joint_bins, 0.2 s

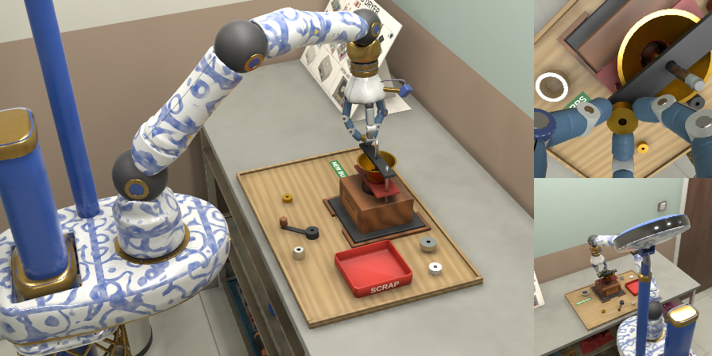R joints 17 36 41 80 -30 76 -172, 570 56 196, 0 -12 -99, -94 -34 4, 19, tips 0 -18 146, 15 8 146, -14 8 146. Torso joints 575. Base. Camera -11 -1308 1115, 20 80 -57, 96 -28 -6

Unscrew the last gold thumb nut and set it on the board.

129 127 128 128 130 128 130 8 128 128 128 128 128 128 128 128 128 128 128 128 128
